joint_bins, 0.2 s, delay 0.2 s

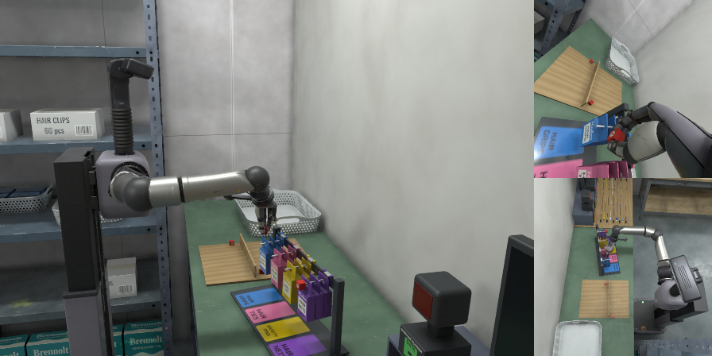R joints 150 78 35 88 -49 -73 -59, 462 -349 247, 2 -1 -100, 51 86 0, 13, tips 12 26 104, 19 51 105, 6 52 105, -8 36 47. Torso joints 823. Base. Camera 207 -1529 721, 21 94 -26, 98 -21 1

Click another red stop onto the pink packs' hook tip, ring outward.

99 112 129 94 139 104 70 0 128 128 128 128 128 128 128 128 128 128 128 128 128 128 128 128
